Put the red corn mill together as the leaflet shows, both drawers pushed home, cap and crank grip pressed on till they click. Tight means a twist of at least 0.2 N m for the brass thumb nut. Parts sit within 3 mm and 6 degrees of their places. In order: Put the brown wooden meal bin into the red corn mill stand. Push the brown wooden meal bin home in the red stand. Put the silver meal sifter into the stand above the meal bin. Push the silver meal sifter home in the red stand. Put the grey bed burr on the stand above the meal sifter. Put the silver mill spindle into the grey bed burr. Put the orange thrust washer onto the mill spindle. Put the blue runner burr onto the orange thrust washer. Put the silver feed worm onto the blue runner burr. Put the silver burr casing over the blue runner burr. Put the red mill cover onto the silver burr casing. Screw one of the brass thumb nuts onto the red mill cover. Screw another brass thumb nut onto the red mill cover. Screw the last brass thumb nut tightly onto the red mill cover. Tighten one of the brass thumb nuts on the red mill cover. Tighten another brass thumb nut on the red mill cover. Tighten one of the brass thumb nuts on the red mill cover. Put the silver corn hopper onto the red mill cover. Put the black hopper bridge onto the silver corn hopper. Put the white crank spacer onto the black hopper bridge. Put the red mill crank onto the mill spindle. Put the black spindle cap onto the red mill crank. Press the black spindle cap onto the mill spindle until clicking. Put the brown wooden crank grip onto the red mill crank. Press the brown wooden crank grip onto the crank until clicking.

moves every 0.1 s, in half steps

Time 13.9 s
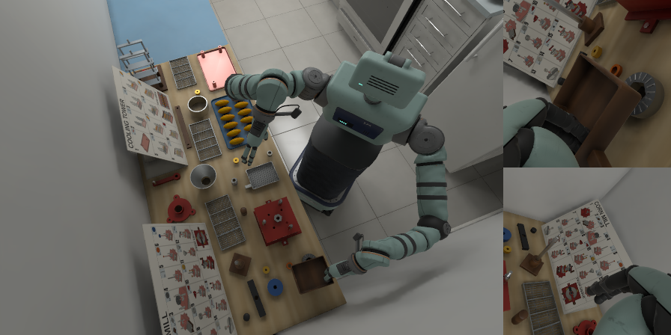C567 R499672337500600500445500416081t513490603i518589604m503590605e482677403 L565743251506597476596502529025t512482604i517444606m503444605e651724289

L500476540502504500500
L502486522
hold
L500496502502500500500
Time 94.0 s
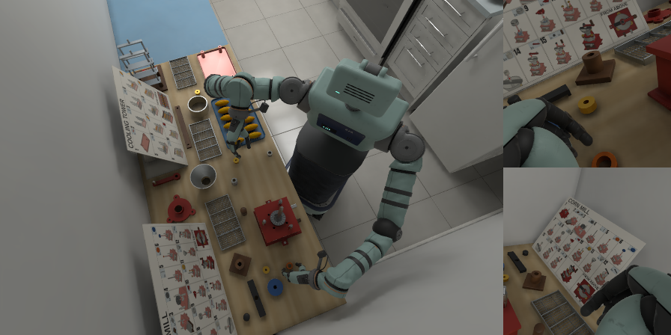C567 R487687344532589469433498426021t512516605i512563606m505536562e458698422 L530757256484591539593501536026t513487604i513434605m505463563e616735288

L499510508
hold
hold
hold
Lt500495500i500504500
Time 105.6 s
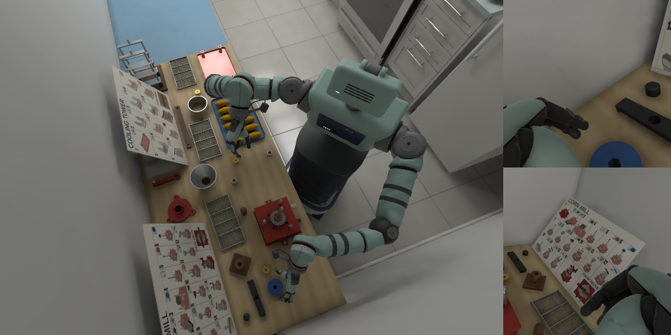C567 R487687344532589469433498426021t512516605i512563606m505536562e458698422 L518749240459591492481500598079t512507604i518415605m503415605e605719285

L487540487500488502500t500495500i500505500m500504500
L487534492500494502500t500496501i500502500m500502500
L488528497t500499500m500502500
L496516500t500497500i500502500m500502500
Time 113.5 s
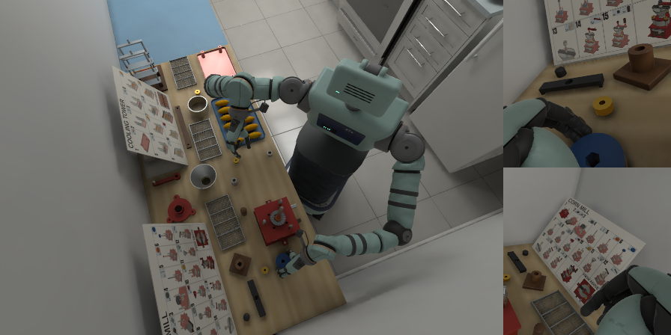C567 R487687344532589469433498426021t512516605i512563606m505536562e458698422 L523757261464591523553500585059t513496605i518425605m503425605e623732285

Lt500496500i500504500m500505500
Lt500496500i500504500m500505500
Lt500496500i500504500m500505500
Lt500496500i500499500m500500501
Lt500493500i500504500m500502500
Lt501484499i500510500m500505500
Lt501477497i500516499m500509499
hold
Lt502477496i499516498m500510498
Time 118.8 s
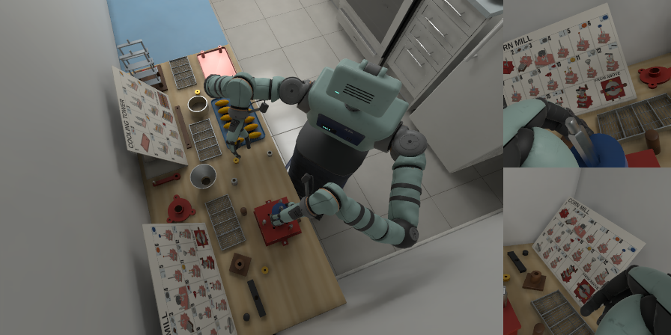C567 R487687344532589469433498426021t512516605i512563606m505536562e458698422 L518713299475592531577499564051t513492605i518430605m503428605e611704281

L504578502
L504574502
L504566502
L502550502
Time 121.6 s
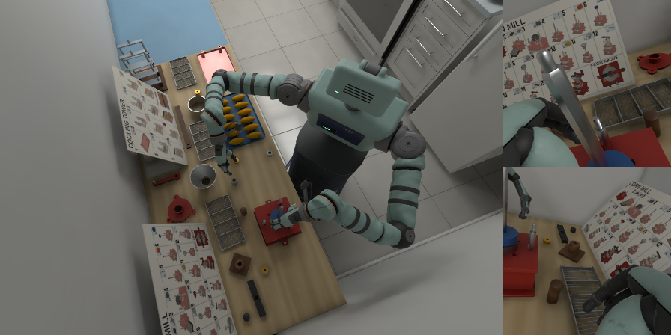C567 R474725345542590488474499403028t512511605i512568605m505536562e462712442 L519723298475592531577500564064t513499605i518423606m503422605e615714281

R478570502502472502500e506560483 L519482492
R482560502502478502500e506548483 L527486491498504502500
R488544503502484502500 L542488483498506504500
R492528501502488502500 L557488476498508504500t500499500
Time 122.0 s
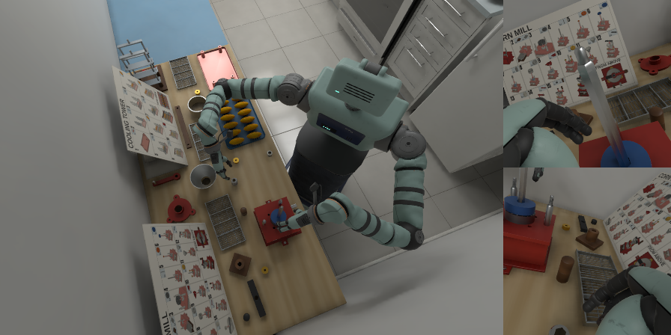C567 R470738345542590496490500400028t512511605i512568605m505536562e463723439 L526721295474592530579503561064t512499605i518423606m503423605e621713280

R498512500 L572484468496512504500e569512496
R502500500500498500500 L585482463493514505500e581514499
L593482462493514507500e590510504
L594484466495514506500e593508510
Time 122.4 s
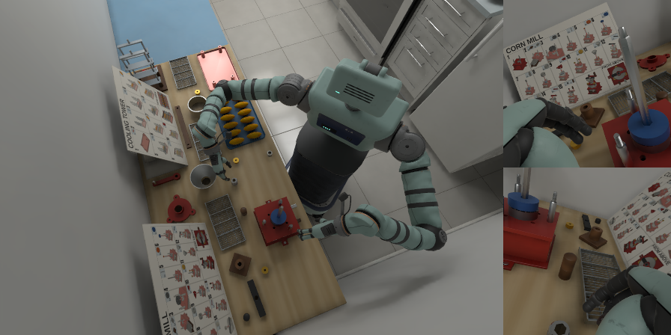C567 R469739345543590497492500400028t512511605i512568605m505536562e463724438 L545718287472592528585509552063t512498605i518423606m503423605e639715280

R502496502 L596486470495514506500e593508518
L597488477493516505500e592510524
L599492483493516507500e591510532
L600496487495514508500e592512540
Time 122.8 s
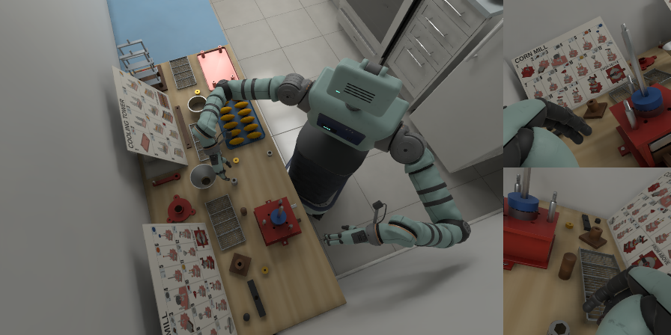C567 R469739345543590497492500400028t512511605i512568605m505536562e463724438 L566716282470592527589517542063t512498605i518423606m503423605e661717285

L602496491495514506500e584514543
L599498495495514506500e573518546
L591498496497514506500e559520545
L579498497498512504500e544520539
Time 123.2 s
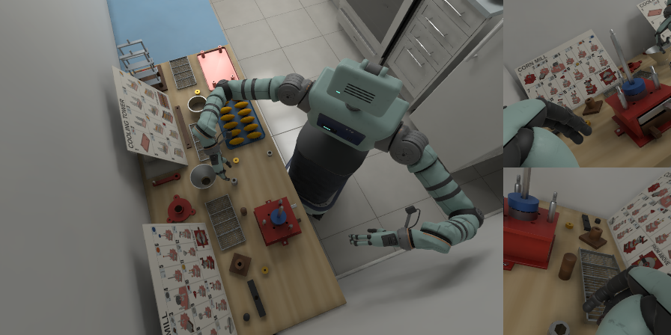C567 R469739345543590497492500400028t512511605i512568605m505536562e463724438 L587716280468591527592523532063t512498605i518423606m503423605e678721296

L559498498498508502500
L540498498498506502500
L522498498
hold
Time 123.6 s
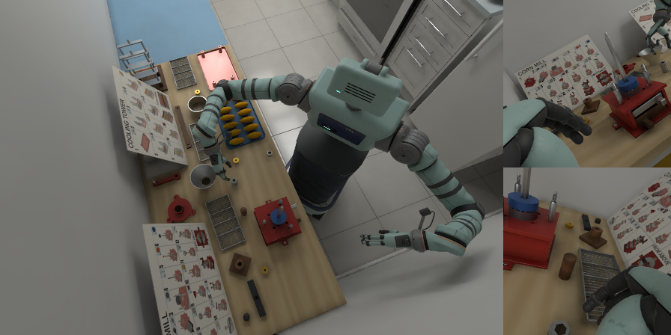C567 R470739345542590497492500400028t512511605i512568605m505536562e463724438 L594716280468591527593524529063t512498605i518423606m503423605e683724301

L502498502
hold
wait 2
R502496504500510502500
R503496506500520502500
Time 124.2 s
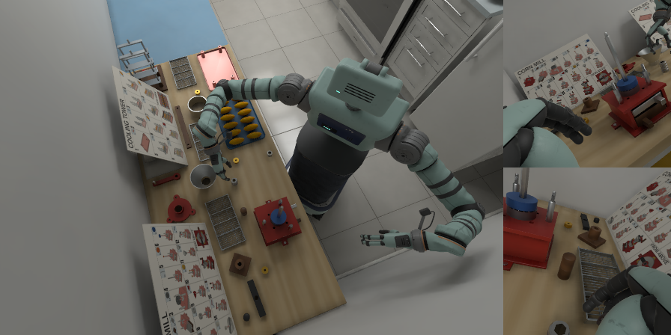C567 R470739345542591495489500401028t512511605i512568605m505536562e464724439 L594716280468591527593524529063t512498605i518423606m503423605e683724301

R505496509500526500500
R505498511500530500500
R505502507500530500500
R504508500500526500500
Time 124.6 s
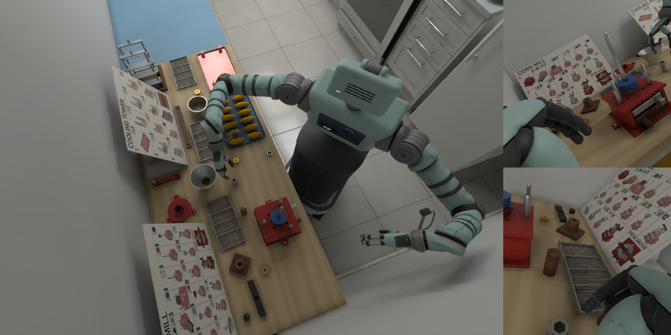C567 R470739346540591487468500405028t512511605i512568605m505536562e465721445 L594716280468591527593524529063t512498605i518423606m503423605e683724301

R503520488500516500500e503520494
R504534478
R506540481
R509536487
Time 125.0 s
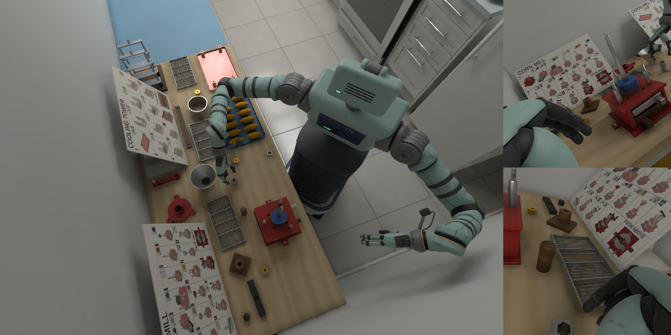C567 R471746343539591484461501408028t512511605i512568605m505536562e465726443 L594716280468591527593524529063t512498605i518423606m503423605e683724301

R513532493
R514526498
R508514499
hold
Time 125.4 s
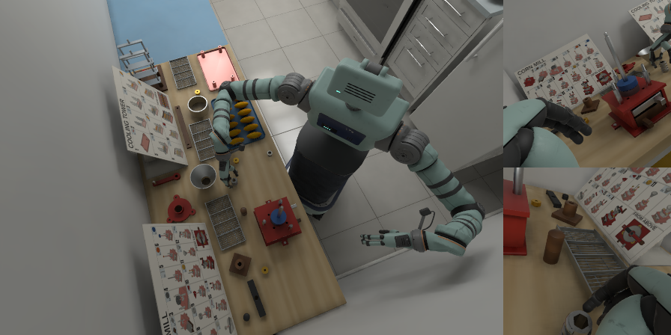C567 R473752341539591484461500408028t512511605i512568605m505536562e467730442 L594716280468591527593524529063t512498605i518423606m503423605e683724301

hold
R502496502
Rt500504500i500497500
Rt500506500i500495500
hold
Rt500505500i500495500
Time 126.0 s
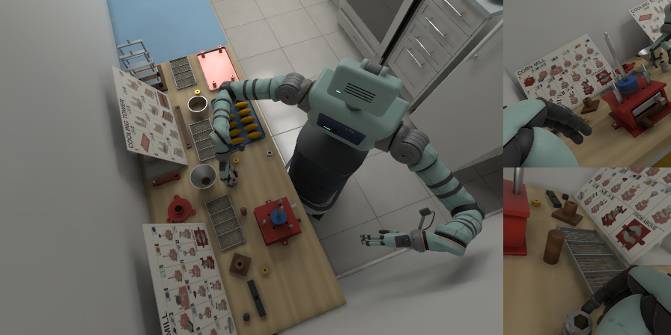C567 R473752341539591484461500408022t512516605i512564605m505536562e467730442 L594716280468591527593524529063t512498605i518423606m503423605e683724301

Rt500504500i500495500
Rt500504500i500495500
Rt500504500i500495500
Rt500504500i500495500
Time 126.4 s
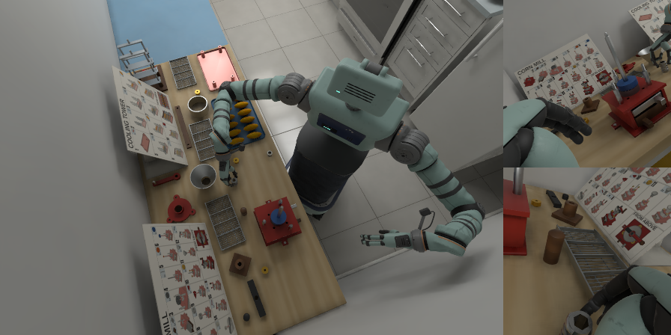C567 R473752341539591484461500408015t512520605i513558605m505536562e467730442 L594716280468591527593524529063t512498605i518423606m503423605e683724301

Rt500505500i500495500
Rt500501500i500499500
Rt501506498i501494498m500500499
Rt501512496i502488496m500500497
Rt502516495i503484495
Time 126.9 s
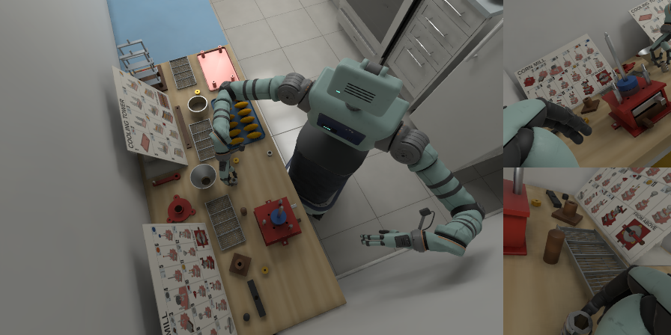C567 R473752341539591484461500408011t513523604i513555605m506537561e467730442 L594716280468591527593524529063t512498605i518423606m503423605e683724301

Rm500500497
Rm500500497
hold
Rm500500497
R502490502
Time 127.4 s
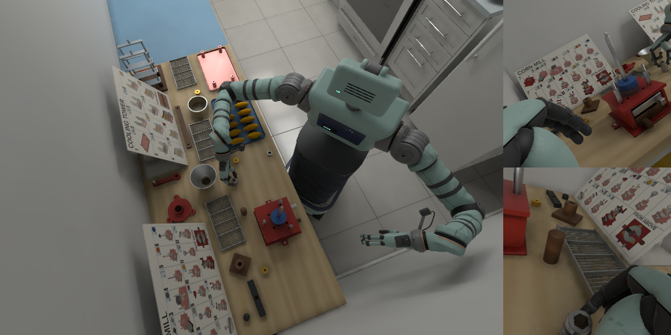C567 R473752341539591484461500408010t513523604i514555605m506537557e467730442 L594716280468591527593524529063t512498605i518423606m503423605e683724301

R502482502
R504468496498498500500m500500498
R511454491498494500500
R522440480500488500500
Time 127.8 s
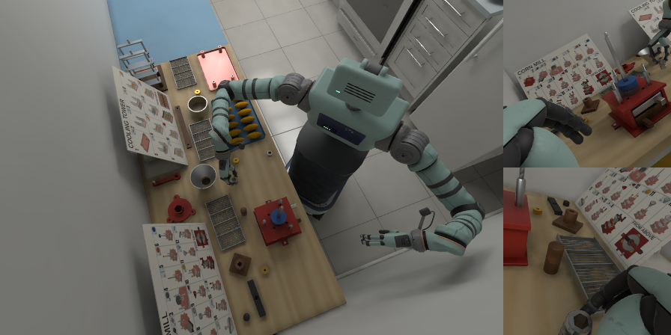C567 R474746340539591484463500407010t513523604i514555605m506537555e465727440 L594716280468591527593524529063t512498605i518423606m503423605e683724301

R532428467500482500500m500501498e478472441
R539416460500478500500e478470427
R543410456500476500500e479462419
R545408457500474500500e485464416
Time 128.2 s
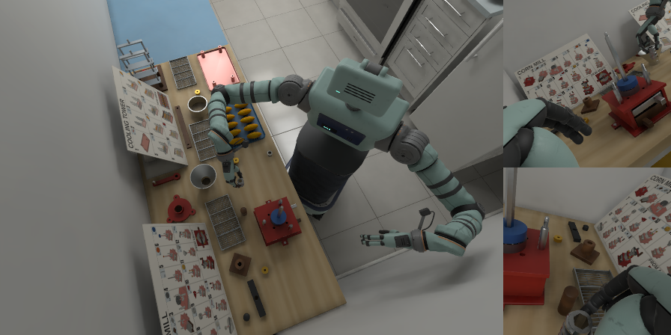C567 R483729332541591491479500402011t513523604i514555605m506538553e460719426 L594716280468591527593524529063t512498605i518423606m503423605e683724301

R543408456498474500500
R543408456498476500500
R545410457498476500500
R545408457498476500500
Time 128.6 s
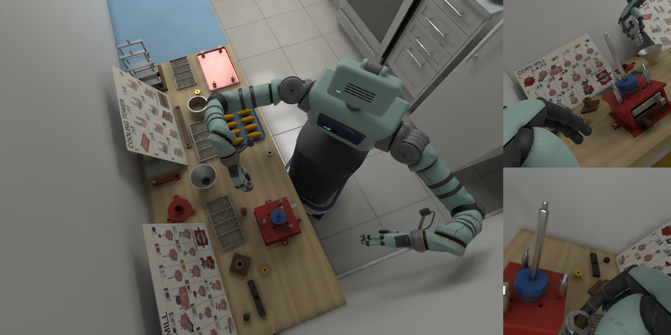C567 R492710322542591499498500400011t513523604i514555605m506538553e459709407 L594716280468591527593524529063t512498605i518423606m503423605e683724301

R545408457500476500500
R545408457500476500500
R545410459498476500500
R547414457498474500500e542450414
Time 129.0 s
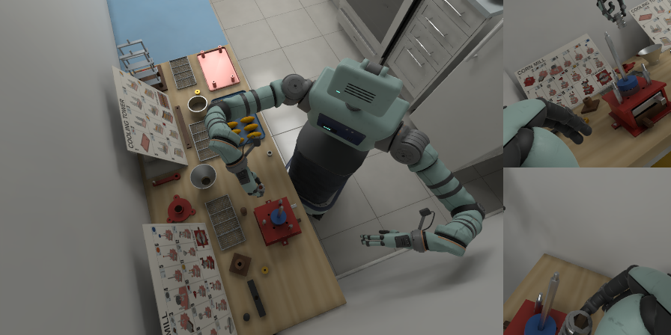C567 R502690312541591508517501401011t513523604i514555605m506538553e464695388 L594716280468591527593524529063t512498605i518423606m503423605e683723301

R549426453498474500500
R550466451498478500500t503515496
R549502453498480500500
R538518462498484500500
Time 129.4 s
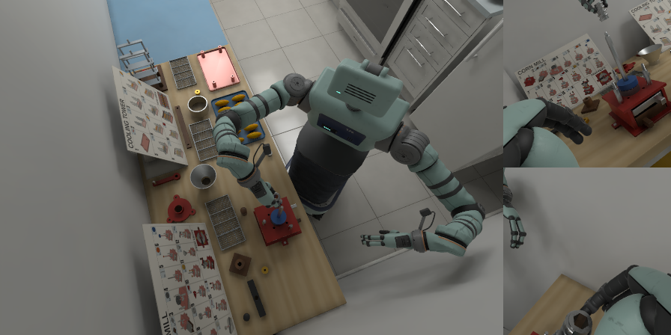C567 R513682301539591515535501406011t514523604i514555605m506538553e475688371 L594716280468591527593524529063t512498605i518423606m503423605e683724301

R527518475498490500500
R515510490
hold
hold
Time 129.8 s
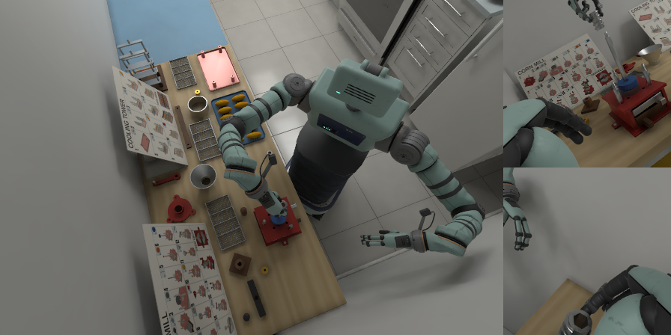C567 R517685297538591517539501408011t514523604i514555605m506538553e478690368 L594716280468591527593524529063t512498605i518423606m503423605e683724301

hold
hold
hold
R498498504
R495496506
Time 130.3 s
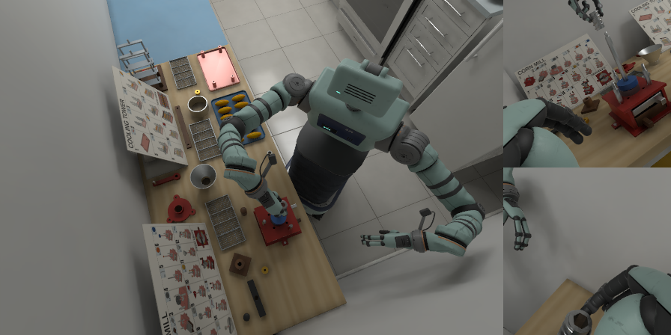C567 R517685297538591517539500408011t514523604i514555605m506538553e478690368 L594716280468591527593524529063t512498605i518423606m503423605e683724301

R497496506
hold
hold
R503502508498498502500
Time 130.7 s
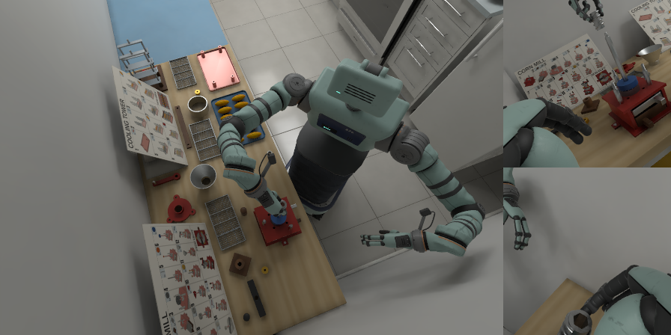C567 R517685297538591516539500408011t514523604i514555605m506538553e477690368 L594716280468591527593524529063t512498605i518423606m503423605e683724301

R506508515
R505512513
R501514508500500502500
R500516504
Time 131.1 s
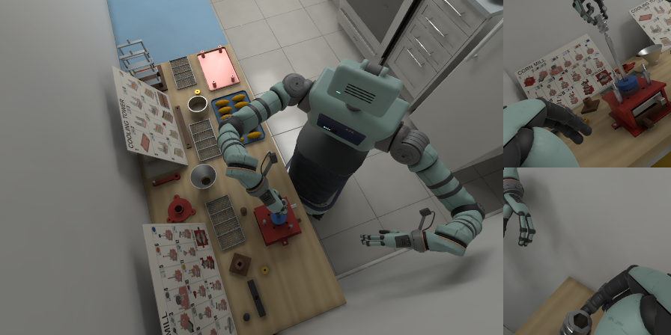C567 R518688299536592516540500408011t514523604i514555605m506538553e476693369 L594716280468591527593524529063t512498605i518423606m503423605e683724301

R500518504
R500520504
R500518504
R500510504
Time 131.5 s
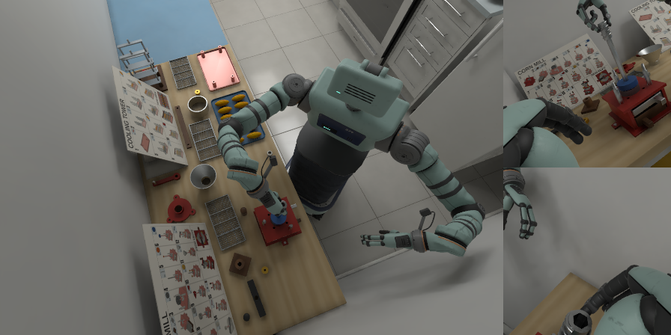C567 R518693299536592516540500408011t514523604i514555605m506538553e475696370 L594716280468591527593524529063t512498605i518423606m503423605e683724301

hold
hold
R500514502
R500534502
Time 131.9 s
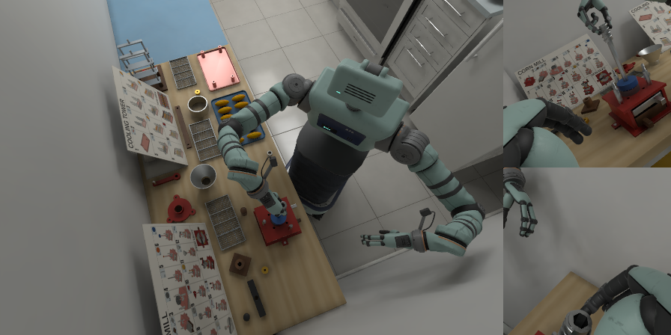C567 R518695299536592516540500408011t514523604i514555605m506538553e475698370 L594716280468591527593524529063t512498605i518423606m503423605e683724301

R498552504
R498562504e497556506
R500570502
R500572502
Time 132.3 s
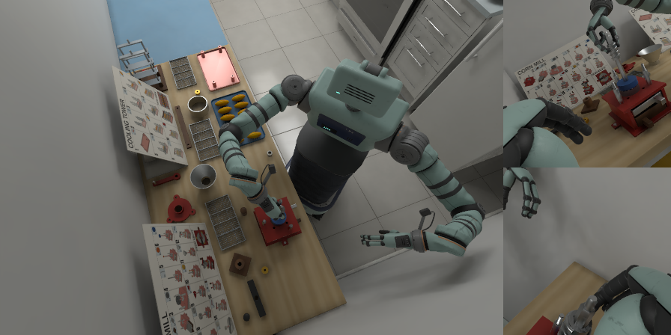C567 R518709299536592516540500408011t514523604i514555605m506538553e474709372 L594716280468591527593524529063t512498605i518423606m503423605e683724301

R500564502
R500556504
R500542504
R500528502
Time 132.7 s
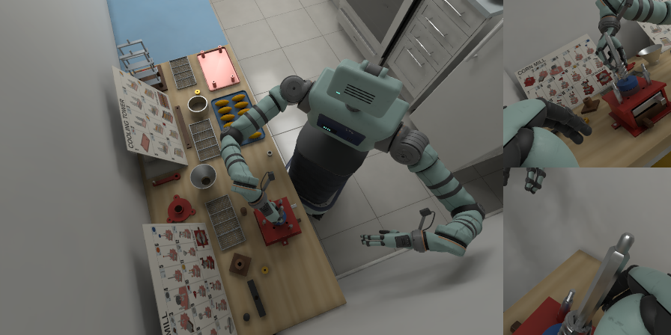C567 R517723299536592516540500408011t514523604i514555605m506538553e474718375 L594716280468591527593524529063t512498605i518423606m503423605e683724301

R500514502
hold
hold
Rt501512497i501489497
Rt500504499i500496499
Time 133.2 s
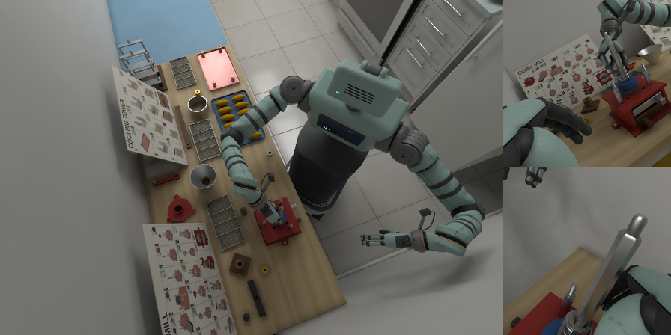C567 R518725299536592516540500408011t514523604i514555605m506538553e474719375 L594716280468591527593524529063t512498605i518423606m503423605e683724301

Rt500499500i500501500
R500494504t500499500i500501500
R494482501t500498500i500502500
R488468499t500498500i500502500
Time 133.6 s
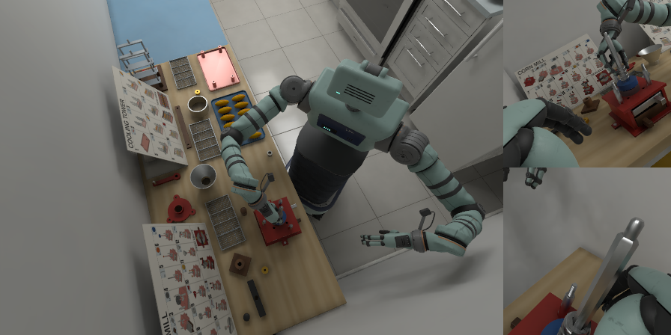C567 R517723299536592516540500408014t514521604i514557605m506538553e474718375 L594716280468591527593524529063t512498605i518423606m503423605e683724301

R486464500t500494500i500506500m500500501
R481468506500502500500t500494500m500499505
R473472511500504500500t499495500i499505500m500498506
R462474518500506500500m500499506
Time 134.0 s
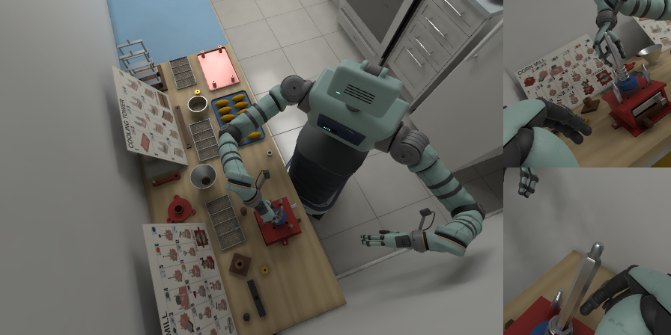C567 R513717299536592516539500408022t514515604i513563605m506536557e472713375 L594716280468591527593524529063t512498605i518423606m503423605e683724301

R445470528500508500500m500500505
R428462536500510500500e478484536
R419460545500512500500
R416464553500514500500m500500501
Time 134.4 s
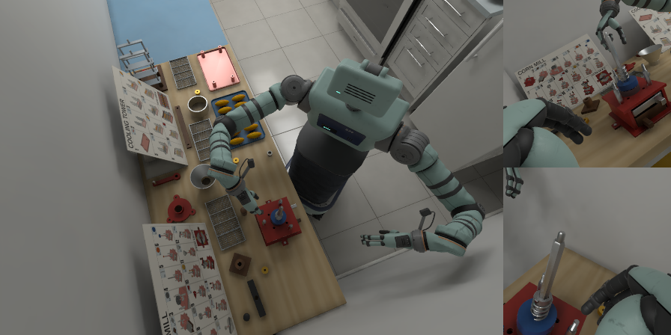C567 R498710306538592512531500405023t513514604i513564605m506536561e467709384 L594716280468591527593524529063t512498605i518423606m503423605e683724301

R420474566500516500500
R427484576500516500500
R438500586500514500500
R447512593500512498500e481514595
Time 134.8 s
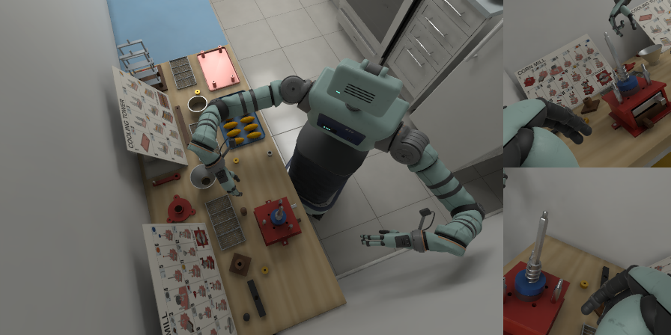C567 R481707322539592507520499402023t513514604i513564605m506536562e460707402 L594716280468591527593524529063t512498605i518423606m503423605e683724301

R453520595502512498500e489516599
R455524596502514500500e496510604
R457524598502514500500e504506607
R459524598502512500500e512506606
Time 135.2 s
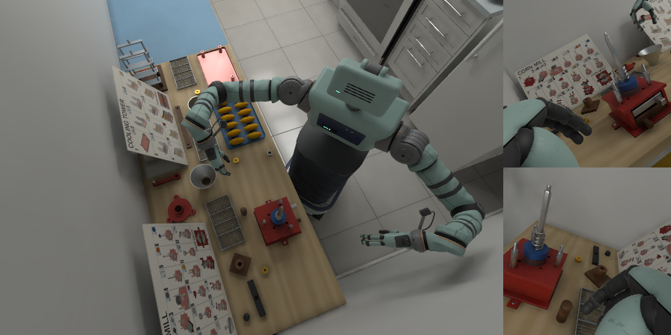C567 R471712342540592503509499400023t513514604i513564605m506536562e459709427 L594716280468591527593524529063t512498605i518423606m503423605e683724301

R459524596502512500500
R459524596502512500500
R459526598500512498500e529520584
R457526598500514498500e532534572
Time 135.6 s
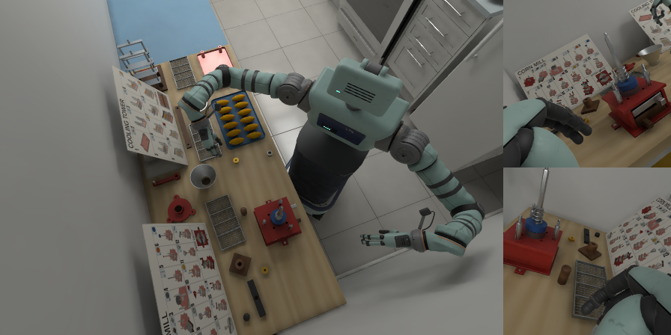C567 R461718363540591498499499400023t513514604i513564605m506536562e464712448 L594716280468591527593524529063t512498605i518423606m503423605e683724301

R457526598502514500500e533536562
R459524598502512500500e534534554
R459526598502512500500e535534548
R457526598502514500500e533526544
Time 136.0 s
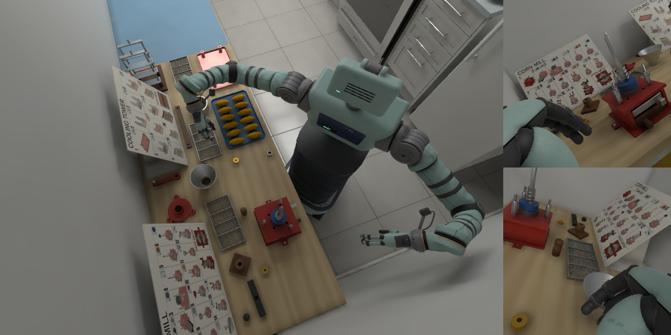C567 R452723384540591494488499401023t513514604i513564605m506536562e472720461 L594716280468591527593524529063t512498605i518423606m503423605e683724301

R457526598502514498500e532520540
R457526598502514500500e530520534
R459526598502514500500
R459526598502514500500
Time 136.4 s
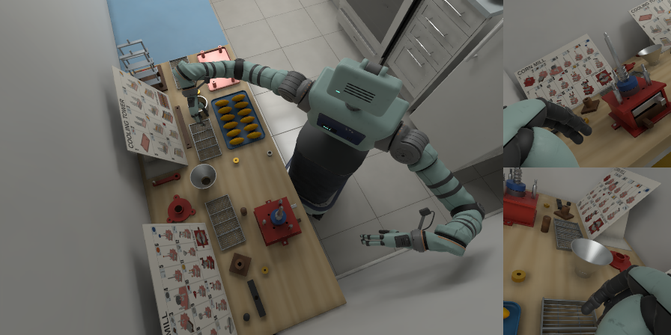C567 R442729405540591490478499403023t513514604i513564605m506536562e479725470 L594716280468591527593524529063t512498605i518423606m503423605e683724301

R459526598502512500500
R459526598502512500500
R457526598502514500500e511502511
R459526596502514500500e506502505
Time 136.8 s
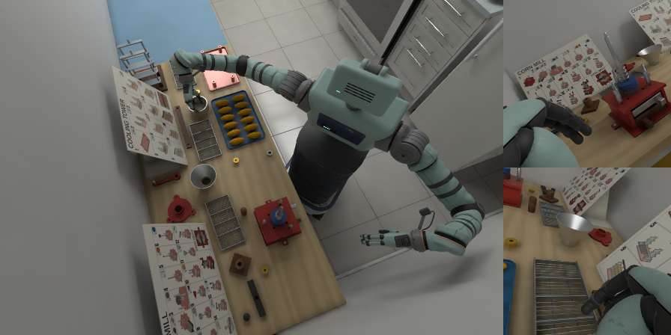C567 R432735426539591486468499405023t513514604i513564605m506536562e483725474 L594716280468591527593524529063t512498605i518423606m503423605e683724301

R464524589502514500500e502496504
R469520579502512500500e496494500
R475516562502508500500
R483512540502506500500
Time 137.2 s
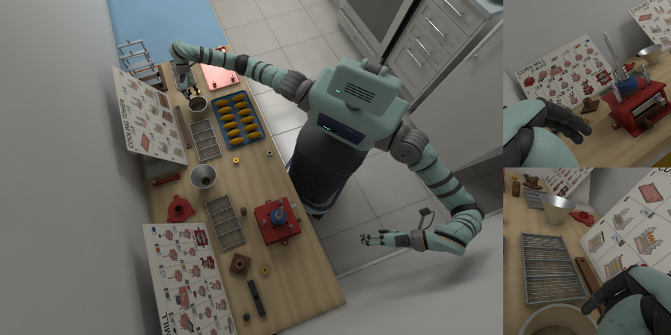C567 R424739443537591483460499408023t513514604i513564605m506536562e483724475 L594716280468591527593524529063t512498605i518423606m503423605e683724301

R494506521
hold
hold
hold
hold
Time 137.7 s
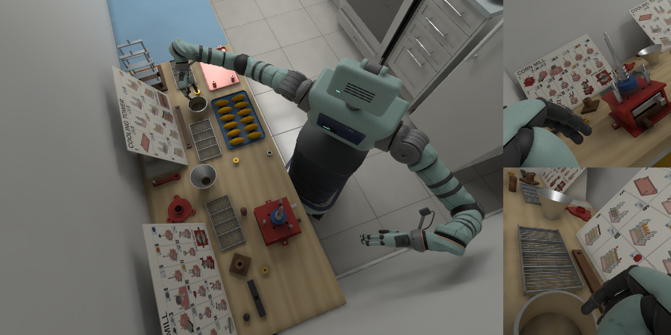C567 R423740445537591483459500409023t513514604i513564605m506536562e483723474 L594716280468591527593524529063t512498605i518423606m503423605e683724301

hold
R504498500
hold
R504496500
hold
R502496500
Ri500501500
Rt500494501i500508500m499501505
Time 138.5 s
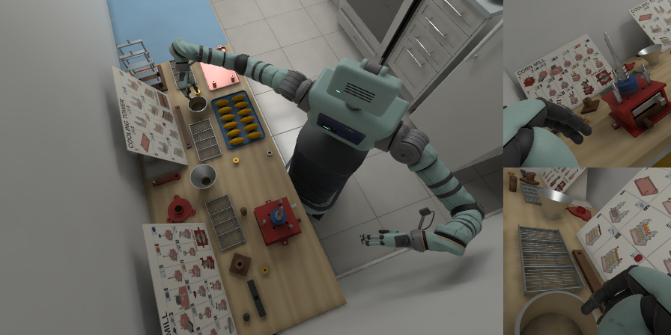C567 R423741445537591483459500409024t513514604i513565605m506536562e483724475 L594716280468591527593524529063t512498605i518423606m503423605e683724301

Rt500480500i501523497m498511521
Rt498466493i503534491m498540534
Rt500465487i505533488m498566525
Rt500473485i504525487m500564507
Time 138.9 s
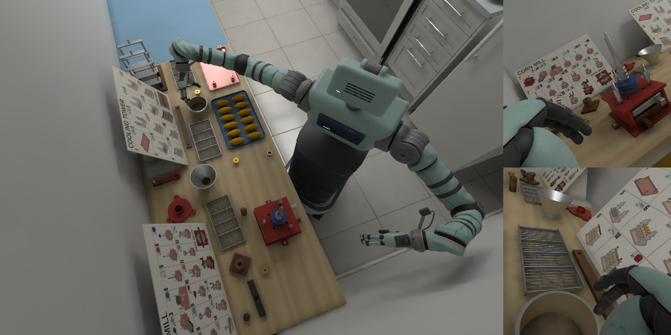C567 R423741445537591483459500409081t512479598i516600596m503583599e483724475 L594716280468591527593524529063t512498605i518423606m503423605e683724301

hold
hold
Rt500497497
R502500498t500501502i500497503m500498503
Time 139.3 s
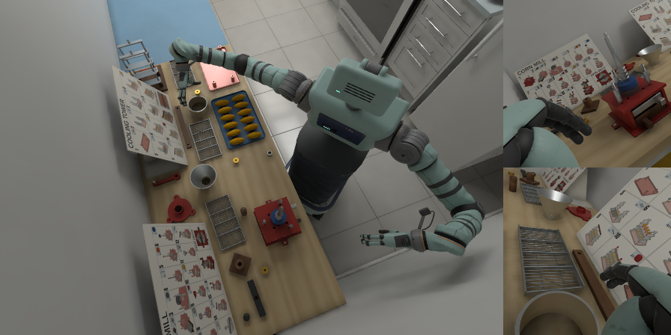C567 R423741445537591483459500409081t513469590i517610590m504610591e483724475 L594716280468591527593524529063t512498605i518423606m503423605e683724301

R503514488t500504504i500495504m500496504
R504528478i500495504m500495504
R508538479t500504503i500496503m500496503
R512538483500502500500
